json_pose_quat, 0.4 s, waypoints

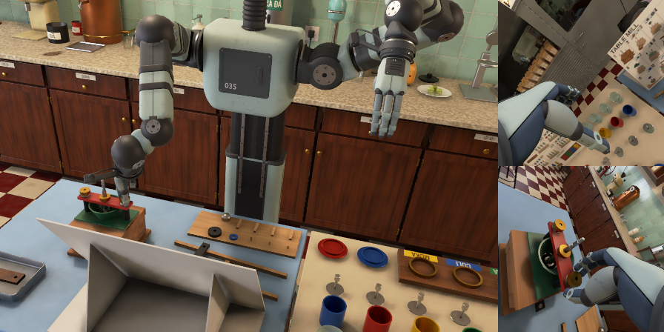R 467 -195 161, -1 0 -100, -82 -58 1, 32, tips 12 17 104, 20 62 105, 5 62 105, -8 34 52. L 438 346 444, 0 0 -100, -100 0 0, 81, tips 13 10 103, 18 -89 104, 3 -89 105, -11 -90 102. Base. Camera 1241 282 776, -84 -19 -51, -25 97 6
{"right": {"position": [0.467, -0.195, 0.161], "rotation": [0.004, 0.888, -0.460, -0.002], "gripper": 0.032, "thumb": [0.012, 0.017, 0.104], "index": [0.020, 0.062, 0.105], "middle": [0.005, 0.062, 0.105], "ring": [-0.008, 0.034, 0.052]}, "left": {"position": [0.438, 0.346, 0.444], "rotation": [0.001, 0.707, -0.707, 0.000], "gripper": 0.081, "thumb": [0.013, 0.010, 0.103], "index": [0.018, -0.089, 0.104], "middle": [0.003, -0.089, 0.105], "ring": [-0.011, -0.090, 0.102]}, "base": [0.000, 0.000, 0.000]}

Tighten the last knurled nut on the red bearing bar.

{"right": {"position": [0.466, -0.197, 0.161], "rotation": [0.003, 0.999, -0.037, -0.004], "thumb": [0.013, 0.017, 0.104], "middle": [0.006, 0.062, 0.105], "ring": [-0.008, 0.034, 0.055]}, "left": {"position": [0.438, 0.344, 0.445], "rotation": [0.000, 0.707, -0.707, -0.001]}}
